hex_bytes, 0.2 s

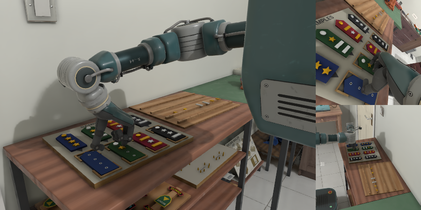R -120 295 556, -10 99 -9, 71 13 69, 34, tips 15 14 108, 15 82 112, 7 44 74, -10 40 66, -21 39 59. Base. Camera 1175, 0 30 95, 100 1 0

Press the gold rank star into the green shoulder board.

8018227A38057F37F294A8008008007FF80C7FA8008008008008008008008008008017FF7FA
